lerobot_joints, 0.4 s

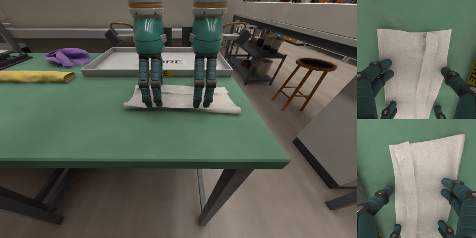R joints 108 34 -112 85 111 -57 -116, 482 -53 17, -1 0 -100, -100 2 1, 90, tips 0 -53 146, 12 54 146, -12 54 147. L joints 101 36 -101 85 -78 65 64, 480 54 16, -1 0 -100, 100 -2 -1, 90, tips 0 55 145, 12 -53 146, -12 -51 146. Torso joints 483. Base. Head 0 43. Camera 191 0 184, 73 0 -68, 0 -100 0
{"right_j1.pos": 108.5, "right_j2.pos": 33.6, "right_j3.pos": -111.8, "right_j4.pos": 84.6, "right_j5.pos": 111.2, "right_j6.pos": -57.3, "right_j7.pos": -116.2, "right_grip.pos": 71, "right_thumb_x.pos": 0.0, "right_thumb_y.pos": -53.0, "right_thumb_z.pos": 145.6, "right_index_x.pos": 11.5, "right_index_y.pos": 54.3, "right_index_z.pos": 146.5, "right_middle_x.pos": -11.5, "right_middle_y.pos": 54.3, "right_middle_z.pos": 146.6, "left_j1.pos": 101.5, "left_j2.pos": 35.8, "left_j3.pos": -101.1, "left_j4.pos": 85.0, "left_j5.pos": -77.8, "left_j6.pos": 64.9, "left_j7.pos": 64.3, "left_grip.pos": 71, "left_thumb_x.pos": 0.0, "left_thumb_y.pos": 55.1, "left_thumb_z.pos": 145.4, "left_index_x.pos": 11.5, "left_index_y.pos": -53.1, "left_index_z.pos": 146.1, "left_middle_x.pos": -11.5, "left_middle_y.pos": -50.8, "left_middle_z.pos": 146.2, "t1.pos": 483.2, "forward.pos": 0.0, "left.pos": 0.0, "turn_left.pos": 0.0, "pan.pos": -0.1, "tilt.pos": 42.9}

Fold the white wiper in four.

{"right_j1.pos": 108.6, "right_j2.pos": 33.6, "right_j3.pos": -112.0, "right_j4.pos": 85.1, "right_j5.pos": 110.7, "right_j6.pos": -56.9, "right_j7.pos": -115.6, "right_grip.pos": 71, "right_thumb_x.pos": 0.0, "right_thumb_y.pos": -53.0, "right_thumb_z.pos": 145.6, "right_index_x.pos": 11.5, "right_index_y.pos": 53.4, "right_index_z.pos": 146.5, "right_middle_x.pos": -11.5, "right_middle_y.pos": 54.6, "right_middle_z.pos": 146.6, "left_j1.pos": 101.4, "left_j2.pos": 35.9, "left_j3.pos": -101.2, "left_j4.pos": 85.3, "left_j5.pos": -77.9, "left_j6.pos": 64.9, "left_j7.pos": 64.6, "left_grip.pos": 70, "left_thumb_x.pos": 0.0, "left_thumb_y.pos": 53.6, "left_thumb_z.pos": 145.3, "left_index_x.pos": 11.5, "left_index_y.pos": -50.9, "left_index_z.pos": 146.6, "left_middle_x.pos": -11.5, "left_middle_y.pos": -50.3, "left_middle_z.pos": 146.2, "t1.pos": 483.1, "forward.pos": 0.0, "left.pos": 0.1, "turn_left.pos": 0.0, "pan.pos": -0.1, "tilt.pos": 42.9}
